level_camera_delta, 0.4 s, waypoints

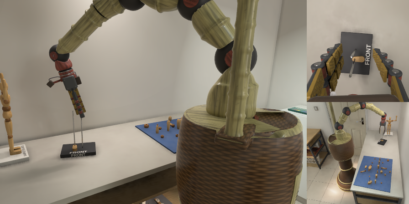R -335 311 1044, 25 96 11, 38 1 -93, 59. Base. Camera 1341, 1 24 97, 100 -3 0

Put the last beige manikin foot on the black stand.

R655498547483453525500 B500500500
